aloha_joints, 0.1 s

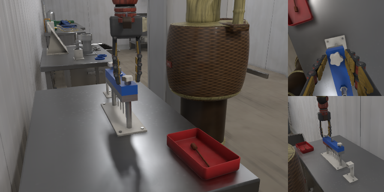R joints -40 29 33 80 0 38 139, 504 398 184, 0 0 -100, 99 -15 0, 48. Torso joints 385. Camera 690 1180 389, -28 -91 -32, -96 30 -2
[-0.699, 0.499, 0.571, 1.402, -0.002, 0.667, 2.419, 0.36, 0.385]

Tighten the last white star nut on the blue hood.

[-0.700, 0.475, 0.561, 1.411, -0.002, 0.691, 2.420, 0.36, 0.385]
